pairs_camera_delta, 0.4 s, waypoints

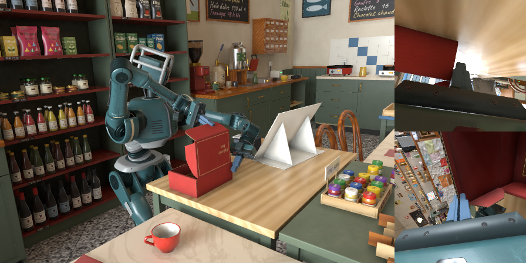R 60 -27 1293, 70 52 -50, -27 83 49, 2. L 160 163 1330, -44 81 -40, 77 12 -62, 0. Base. Camera 544, -4 -97 -24

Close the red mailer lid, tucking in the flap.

R: position x=-7 y=+21 z=+14 rotation rx=-14.8 ry=+4.3 rz=-14.7 grip=+12 | L: position x=+0 y=+0 z=+0 grip=+1 | base forward=+0 left=+0 turn_left=+0.0
